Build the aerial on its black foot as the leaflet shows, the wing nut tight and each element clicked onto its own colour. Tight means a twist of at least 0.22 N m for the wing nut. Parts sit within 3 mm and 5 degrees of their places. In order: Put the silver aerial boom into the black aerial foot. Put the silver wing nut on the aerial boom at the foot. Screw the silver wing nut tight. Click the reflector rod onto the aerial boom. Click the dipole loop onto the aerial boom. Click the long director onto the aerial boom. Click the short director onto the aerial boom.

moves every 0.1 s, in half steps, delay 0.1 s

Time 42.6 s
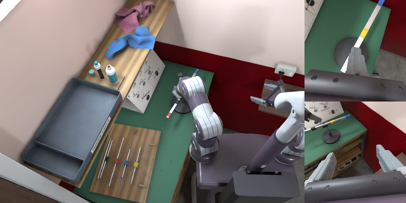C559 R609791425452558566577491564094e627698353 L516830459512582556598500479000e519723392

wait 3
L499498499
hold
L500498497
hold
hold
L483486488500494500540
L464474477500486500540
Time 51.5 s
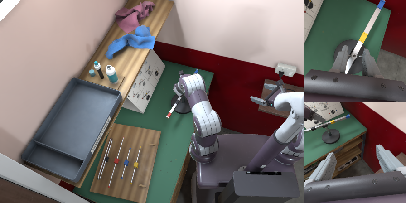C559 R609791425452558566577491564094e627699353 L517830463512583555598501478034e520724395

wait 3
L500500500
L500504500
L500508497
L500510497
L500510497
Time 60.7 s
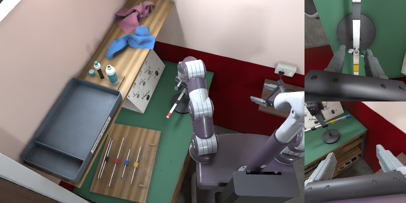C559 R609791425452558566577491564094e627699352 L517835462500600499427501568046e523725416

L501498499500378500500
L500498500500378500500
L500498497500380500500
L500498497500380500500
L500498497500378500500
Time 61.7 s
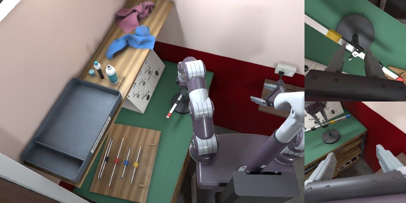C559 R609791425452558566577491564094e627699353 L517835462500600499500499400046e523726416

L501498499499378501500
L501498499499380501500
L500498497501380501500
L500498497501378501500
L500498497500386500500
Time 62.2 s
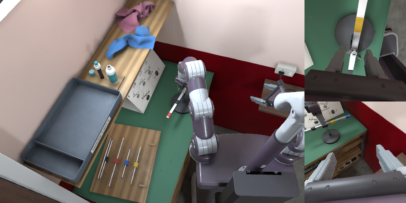C559 R609791425452558566577491564094e627699353 L517835462500600499584499445046e523726416

L500498500500428500500
L500498500500472500500
hold
hold
hold
hold
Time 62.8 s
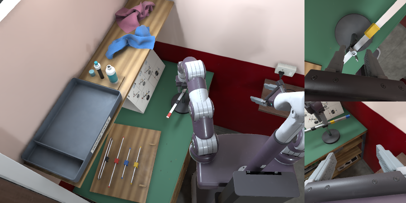C559 R609791425452558566577491564094e627699353 L517835462500600499600500497046e523726416

L497498497500514500469
L494498500500534500500
L494500500500570500500
L500500497500602500500
L500498497501620499500
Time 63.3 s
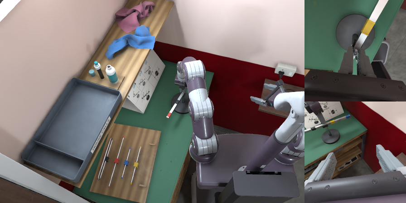C559 R609791425452558566577491564094e627699352 L516835462500600499596499471015e522726416

L500498497501624499500
L499498499500622500500
L499498499500624500500
L497498500501624499500
L497498500501626499500
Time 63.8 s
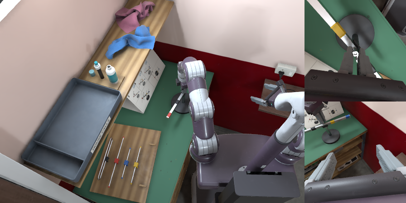C559 R609791425452558566577491564094e627699352 L517835462500600499507499400015e523726416

L496498501501624499500
L496498501501618501500
L496498501501590501500
L500498500500560500500
L500498500500544500500
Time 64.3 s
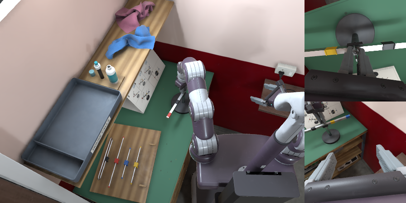C559 R609791425452558566577491564094e627699353 L516835462500600499425499434015e523726416

Re499500499 L500498500500540500500e500494506
L500498500500540500500
L501498499501546499500
L501498499501574499500
L501498499500604500500
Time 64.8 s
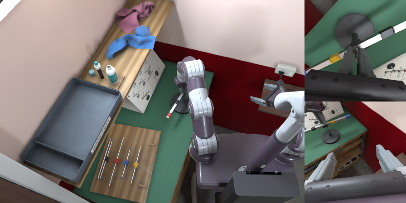C559 R609791425452558566577491564094e627699352 L516835462500600499403500475015e522726416

L501498499500620500497
L501498499500624500496
L499498499500624500500
L499498499501624499500
L497498500501624499500
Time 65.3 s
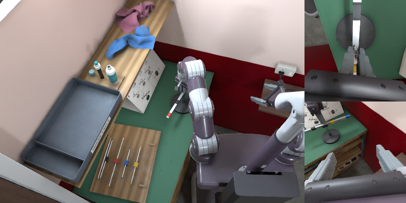C559 R609791425452558566577491564094e627699352 L517835462500600499432501573013e522726416

L497498500503624500500
L497498500501624501500
L496498501501624501500
L496498501503624500500
L497498503503624500500
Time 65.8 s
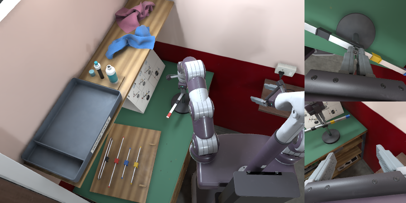C559 R609791425452558566577491564094e627699352 L517835461500600498526501596013e522726416

L499498501503624500500
L499498501500614500500
L499498501500574500500
L499498501503530500500
hold
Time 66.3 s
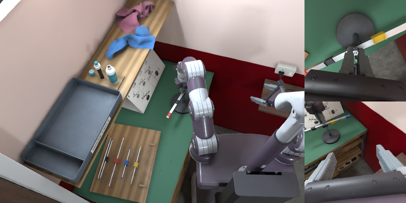C559 R609791425452558566577491564094e627699352 L516835461500600498595500530013e522726416

hold
L499498501500474500533
L500498503500448500500
L500498500500416500500
L500498497501392501500
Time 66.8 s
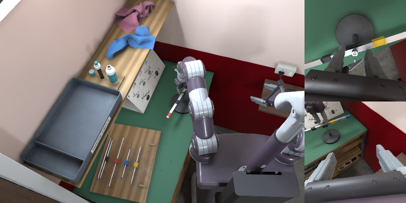C559 R609791425452558566577491564094e627699352 L516835462500600499589500545046e522726416

L500498497500380503500
L500498497499378501500
L501498499500378500500
L501498499500378500500
L500498497500378500500
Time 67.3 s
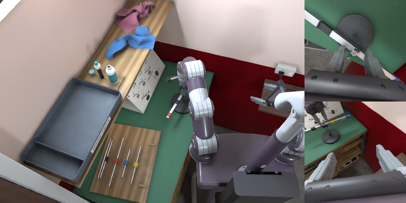C559 R609791425452558566577491564094e627699352 L516835462500600499494501600046e522726416

L500498497500378500500
L500498497500378500500
L500498497499378501500
L500498497499378501500
L501498499500378500500
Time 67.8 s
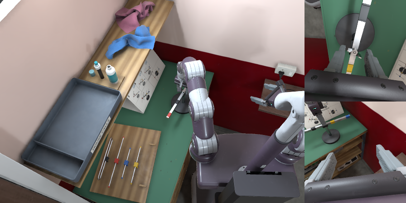C559 R609791425452558566577491564094e627699352 L516835462500600499408500540046e522726416

L501498499500378500500
L500498497500378500500
L500498497500380500500
L501498499501378501500
L501498499500378500500
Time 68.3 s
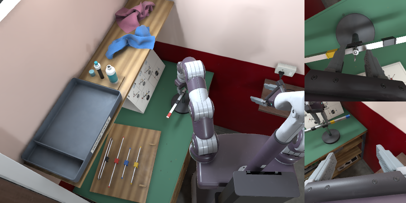C559 R609791425452558566577491564094e627699352 L516835462500600499423500436046e522726416

L501498499500378500500
L500498497500378500500
L500498497500380500500
L500498497500378500500
L499498499499378501500
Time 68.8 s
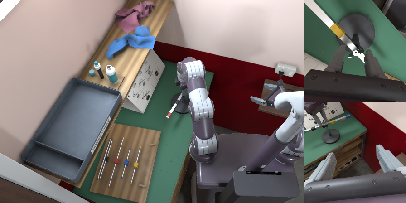C559 R609791425452558566577491564094e627699352 L516835462500600499512499401046e522726416

L500498500499378501500
L501498499501378501500
L500498497501380501500
L500498497501386501500
L500498497500428500500
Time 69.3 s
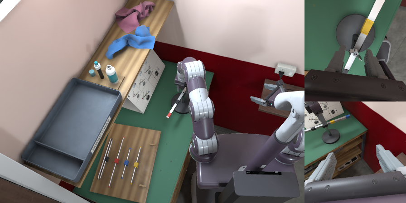C559 R609791425452558566577491564094e627699352 L516835462500600499594500466046e522726416

L501498499500472500500
hold
hold
L500498497500514500468
L501498499500534500500
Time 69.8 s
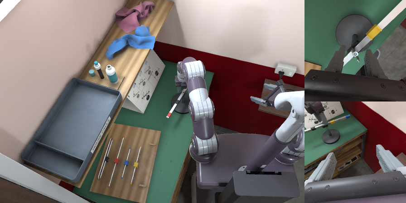C559 R609791425452558566577491564094e627699352 L516835462500600499600500498046e522726416

L501498499500570500500
L501498499500604500500
L500498500500620500500
L499498499501624499500
L499498499501626499500
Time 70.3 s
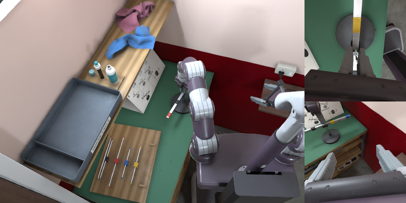C559 R609791425452558566577491564094e627699352 L517835462500600499569499427015e523727416

L497498500501626499500
L497498500500624500500
L496498501501622501500
L497498503501624499500
L497498503501622499500
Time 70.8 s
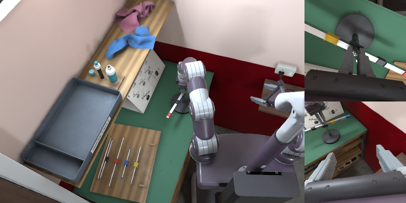C559 R609791425452558566577491564094e627699352 L516836462500600499464499407015e523727416

L499498504501578499500
L500498503501528501500
L501498501501504501500
hold
hold
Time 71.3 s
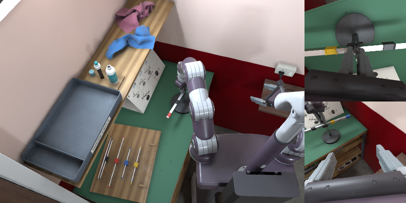C559 R609791425452558566577491564094e627699352 L516836462500600499426499433014e523727416

L501498499500500500500
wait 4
L501498499500522500500
L501498499500550500500
L501498499501580499500
L501498499501602499500
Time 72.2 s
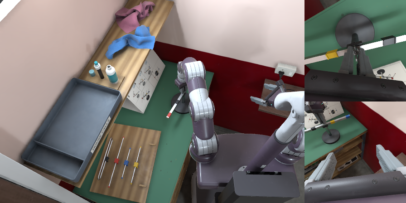C559 R609791425452558566577491564094e627699352 L516836462499600499412499453014e523727416

L500498500500614500500
L500498500500616500500
L501498499499616499500
L501498499500616500500
L499498499500618500500
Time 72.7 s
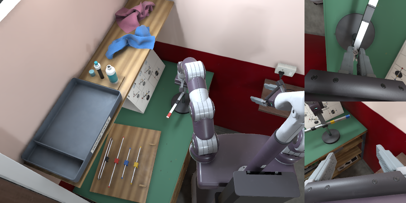C559 R609791425452558566577491564094e627699352 L516836462500600499414501550015e523727416

L499498499500618500500
L499498499500616500500
L497498500501616499500
L497498500501616499500
L497498500500616500500
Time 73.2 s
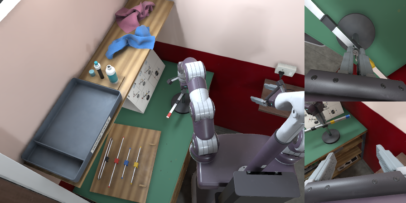C559 R609791425452558566577491564094e627699352 L517836462500600499491501600015e523727416

L499498501500616500500
L499498501500616500500
L499498501501616499500
L500498500501610499500
L500498500501570499500
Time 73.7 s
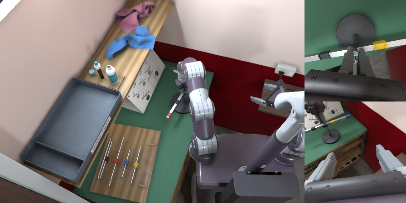C559 R609791425452558566577491564094e627699352 L516836462500600499582501557014e523727416

hold
L501500499500504500500
hold
L501498499500496500532
L501498499500476500500
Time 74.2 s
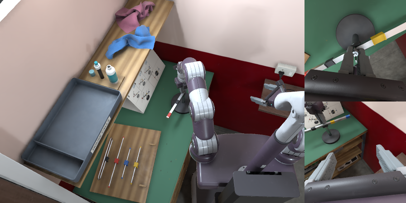C559 R609791425452558566577491564094e627699352 L516836462500600499596501530015e523727416

L501498499501450501500
L500498497501418501500
L500498497500394500500
L500498497500382500500
L500498497500378500500
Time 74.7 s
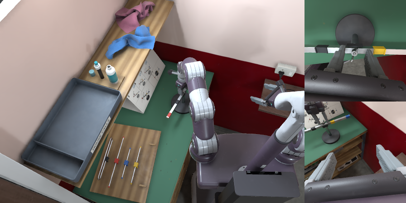C559 R609791425452558566577491564094e627699352 L516836462500600499566501575046e523727415

L500498497501376501500
L500498497500378503500
L501498499499378501500
L501498499500380500500
L500498497501378501500
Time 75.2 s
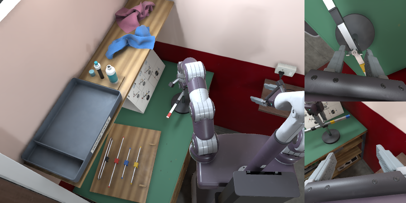C559 R609791425452558566577491564094e627699352 L516836462500600499453501588046e523727415

L500498497501378501500
L500498497500378500500
L500498500500380500500
L500498500500378500500
L500498497501378501500
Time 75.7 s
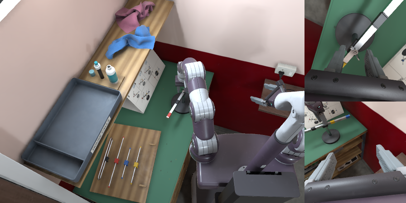C559 R609791425452558566577491564094e627699352 L516836462500600499400500498046e523727415

L500498497501378501500
L501498496500380500500
L501498499500378500500
L501498499500378500500
L500498497501378501500
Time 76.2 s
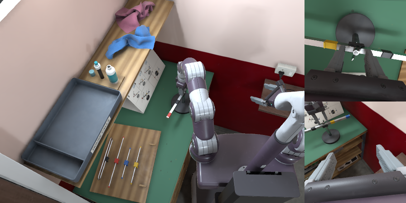C559 R609791425452558566577491564094e627699352 L516836462500600499457499410046e523727415

L500498497501378501500
L500498497501380501500
L501498499501380501500
L500498500500378500500
L500498500500378500500
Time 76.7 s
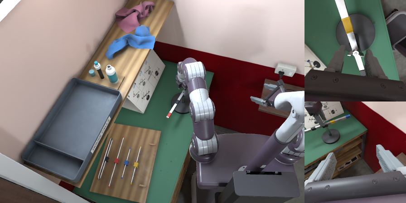C559 R609791425452558566577491564094e627699352 L516836462499600499561500421046e523727415

L500498497501378501500
L501498496501386501500
L500498497501426501500
L499498499500472500500
L501498499
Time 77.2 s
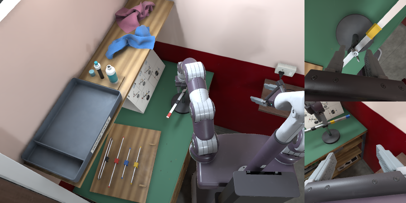C559 R609791425452558566577491564094e627699352 L516836462500600499600500497046e523727415

L501498499
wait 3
L500498497
hold
L500498497
hold
hold
L500496497500514500468
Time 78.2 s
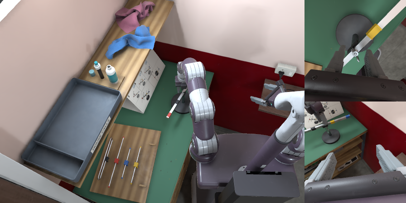C559 R609791425452558566577491564094e627699352 L516836462500600499600500497046e523727415

L499496499500534500500
L500498500500570500500
L500498497500602500500
L500498497500618500500
L499498499500618500500
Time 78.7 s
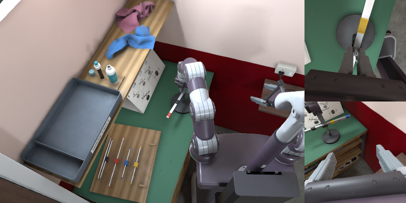C559 R609791425452558566577491564094e627699352 L516836462499600499582500443015e523727415

L499498499499590499500
L496498499500560500500
L496498499500546500500
L497498500500542500500
L497498500500540500500
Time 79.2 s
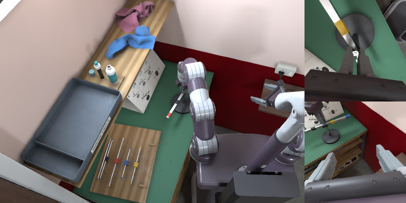C559 R609791425452558566577491564094e627699352 L516836462499600499532499405015e523727415

Re500500500 L497498500501546499500e499494504
L497498500501574499500
L499498501500604500500
L499498501500620500500
L500498500501622499500
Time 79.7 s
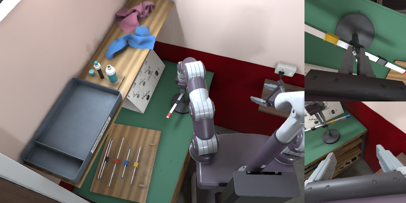C559 R609791425452558566577491564094e627699352 L516836462500600498462498407015e523727416

L500498500501624499500
L500498500500624500500
L500498500500622500500
L500500500500622500500
L500500500500624500500
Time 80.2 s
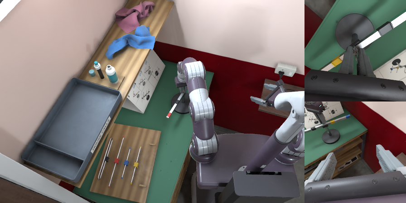C559 R609791425452558566577491564094e627699352 L516836462500600499400500493015e523727415

L500498500499624499500
L499498499499622499500
L499498499501624499500
L499498499501624499500
L497498500500624500500
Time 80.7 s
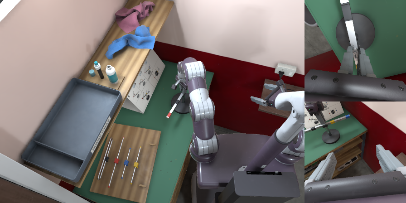C559 R609791425452558566577491564094e627699352 L517836462500600499451501587015e523727416

L497498500500622500500
L497498500501624499500
L497498500501624499500
L499498501501624499500
L500498500501624499500
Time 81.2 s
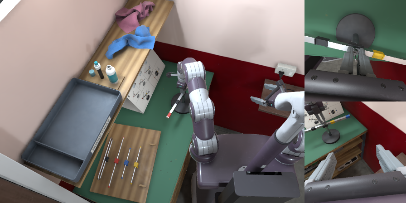C559 R609791425452558566577491564094e627699352 L516836462500600498557501582015e522727415

L500498500500616500500
L500498500501574501500
L500498500501528499500
hold
hold
